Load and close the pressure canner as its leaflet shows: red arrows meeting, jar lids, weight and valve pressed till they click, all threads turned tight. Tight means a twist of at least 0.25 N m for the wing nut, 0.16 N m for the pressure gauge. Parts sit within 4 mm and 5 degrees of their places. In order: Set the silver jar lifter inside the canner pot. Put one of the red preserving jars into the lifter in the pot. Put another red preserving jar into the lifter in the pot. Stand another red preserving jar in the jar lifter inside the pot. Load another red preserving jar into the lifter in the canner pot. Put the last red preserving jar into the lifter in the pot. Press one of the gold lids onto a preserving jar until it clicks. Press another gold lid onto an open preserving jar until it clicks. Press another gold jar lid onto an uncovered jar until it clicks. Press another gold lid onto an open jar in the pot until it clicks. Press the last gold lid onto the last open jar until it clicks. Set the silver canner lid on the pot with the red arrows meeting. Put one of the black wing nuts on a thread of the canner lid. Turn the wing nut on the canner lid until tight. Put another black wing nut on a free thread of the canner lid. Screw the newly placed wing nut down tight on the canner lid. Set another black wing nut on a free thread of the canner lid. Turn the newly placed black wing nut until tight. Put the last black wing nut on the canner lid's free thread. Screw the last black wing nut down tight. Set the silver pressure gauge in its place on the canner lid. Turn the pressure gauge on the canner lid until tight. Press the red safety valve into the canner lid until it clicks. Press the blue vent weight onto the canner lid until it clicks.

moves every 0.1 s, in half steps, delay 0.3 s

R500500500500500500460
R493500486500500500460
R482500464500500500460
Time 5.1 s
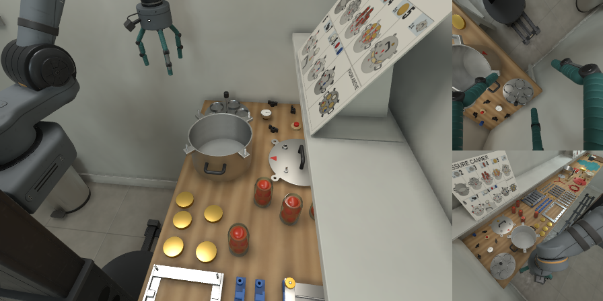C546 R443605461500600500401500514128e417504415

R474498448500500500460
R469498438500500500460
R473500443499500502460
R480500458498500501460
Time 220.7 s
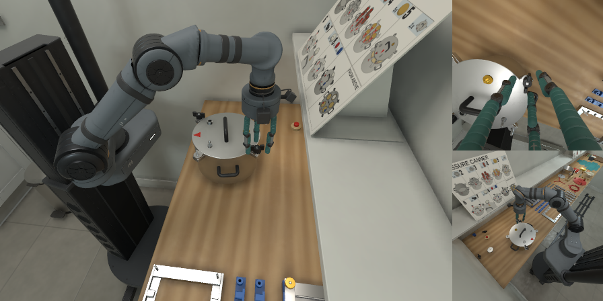C546 R520637388500600500591500459053e464558370

R500500500500410500500
R498500500500416500500
R498500500500448500500
R500500500500484500500
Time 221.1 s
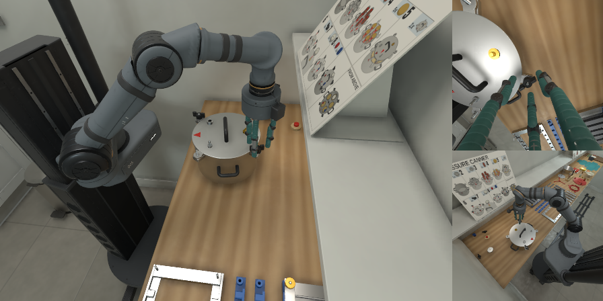C546 R519637388500600500594500535053e464556370

hold
hold
R500502498500500500463
R500504498
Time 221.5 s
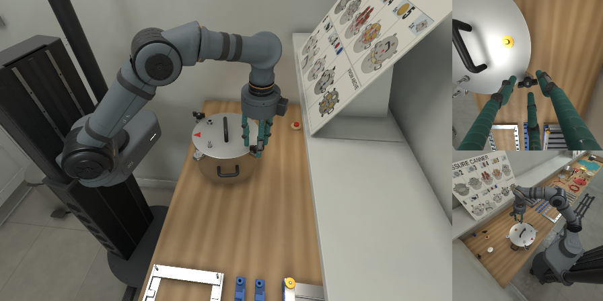C546 R519637388500600500583500556053e464555370

hold
hold
hold
R500500500500504500500
R502500498500516500500
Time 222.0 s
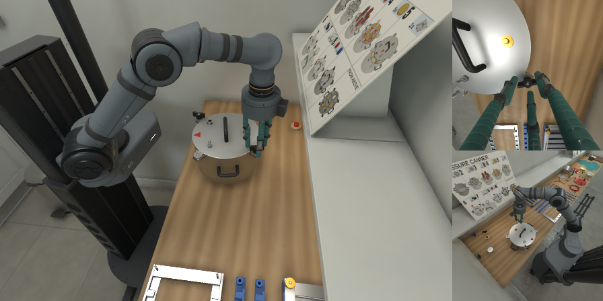C546 R519637388500600500583500556041e464556370

R502500498500530500500
R502500498500536500500
R502500498500538500500
R502500498500538500490e498508498
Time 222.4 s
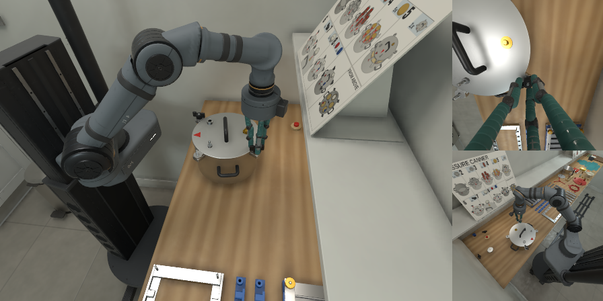C546 R519637388500600500586500552024e464556370

R502500498500536500500
R502500498500536500500
R502500498500538500500
R502500498498538500500
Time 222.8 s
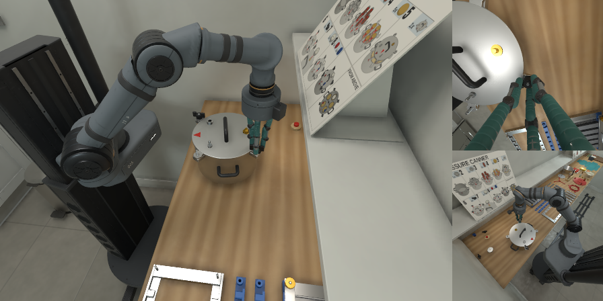C546 R519637388500600500597500525023e464557370

R500500498498536500500
R500500498500536498500
R500500498500538500500
R500500498500538500500
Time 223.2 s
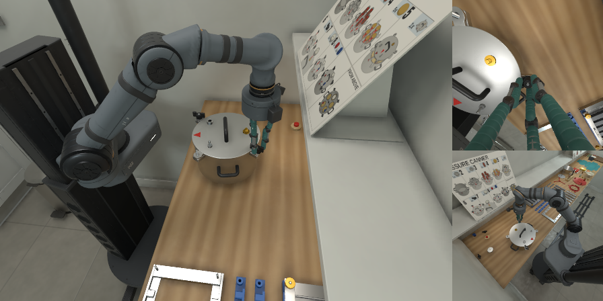C546 R519638388500600500600500497023e464557370

R500500498500536500500
R500500498498536500500
R500500498498538500500
R500500498500538500500
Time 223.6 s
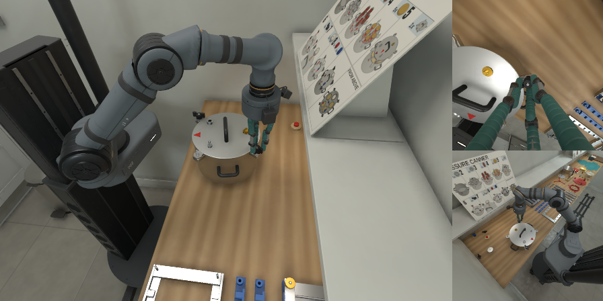C546 R519638388500600500594500466023e464558370

R500500498500536500500
R500500498500536500500
R500500498498536500500
R500500498498536500500
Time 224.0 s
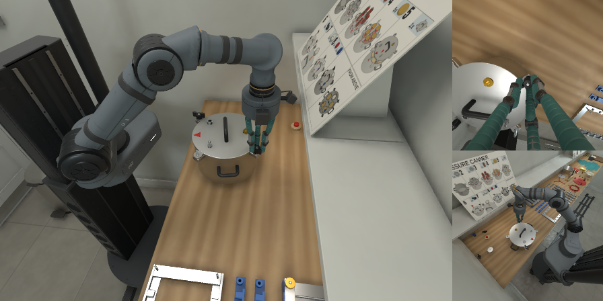C546 R520638388500600500580500440023e464558370

R500500498500538500500e500514502
R500500498500538500500
R500500498498536500500
R500500498498536500500
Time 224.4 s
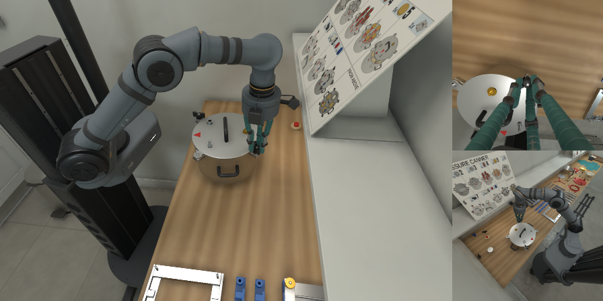C546 R520638388500600500564500423023e464559370

R500500500500494500500
hold
hold
hold
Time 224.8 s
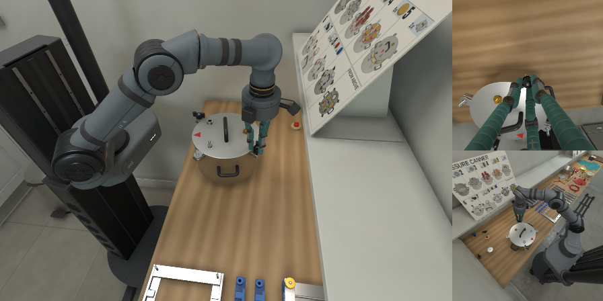C546 R520638388500600500540500408023e464561369

hold
R500500498500514500500
R500500498500530500500
R500500498500538500500
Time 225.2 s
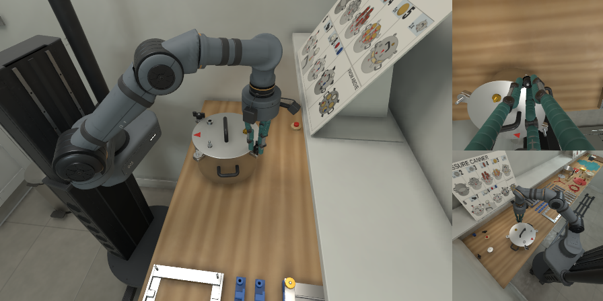C546 R520638388500600501548500412023e464561369

R500500498500536500500
R500500498500522500500
R500500498500510500500
hold
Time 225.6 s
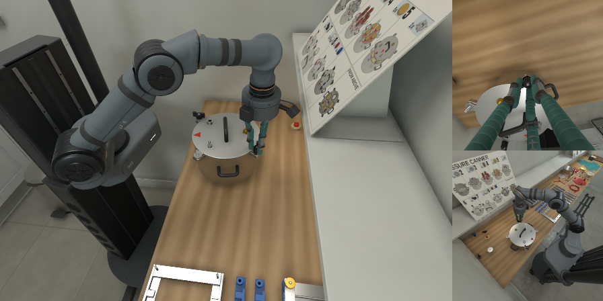C546 R520638388500600501529501404023e464561369

hold
R500498498500502500512
R500496498
hold
